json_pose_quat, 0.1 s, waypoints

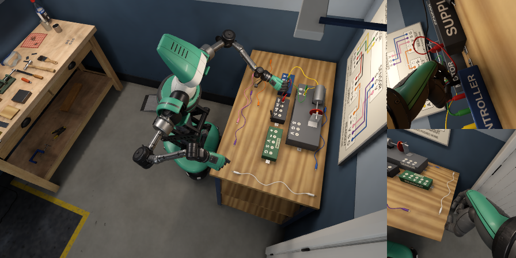R 411 -396 230, 1 35 -94, 100 -8 -3, 9, tips 18 30 106, 18 64 108, 7 43 74, -10 40 66, -22 39 59. L 667 302 69, 81 46 -37, -52 85 -7, 0, tips 7 -38 104, 18 -55 110, 6 -45 63, -10 -43 56, -22 -41 52. Base. Camera 558 -827 1347, -26 43 -86, 93 34 -11
{"right": {"position": [0.411, -0.396, 0.230], "rotation": [0.129, -0.725, -0.665, -0.122], "gripper": 0.009, "thumb": [0.018, 0.030, 0.106], "index": [0.018, 0.064, 0.108], "middle": [0.007, 0.043, 0.074], "ring": [-0.010, 0.040, 0.066], "little": [-0.022, 0.039, 0.059]}, "left": {"position": [0.667, 0.302, 0.069], "rotation": [0.547, -0.240, 0.793, 0.123], "gripper": 0.000, "thumb": [0.007, -0.038, 0.104], "index": [0.018, -0.055, 0.110], "middle": [0.006, -0.045, 0.063], "ring": [-0.010, -0.043, 0.056], "little": [-0.022, -0.041, 0.052]}, "base": [0.000, 0.000, 0.000]}

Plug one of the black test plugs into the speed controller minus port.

{"right": {"position": [0.415, -0.395, 0.231], "rotation": [0.129, -0.725, -0.666, -0.120], "index": [0.018, 0.064, 0.107], "little": [-0.021, 0.039, 0.058]}, "left": {"position": [0.667, 0.307, 0.051], "rotation": [0.540, -0.241, 0.797, 0.125], "gripper": 0.001, "thumb": [0.019, -0.049, 0.100], "index": [0.021, -0.042, 0.102], "middle": [0.006, -0.045, 0.064], "ring": [-0.010, -0.043, 0.057]}, "base": [0.000, 0.000, -0.001]}
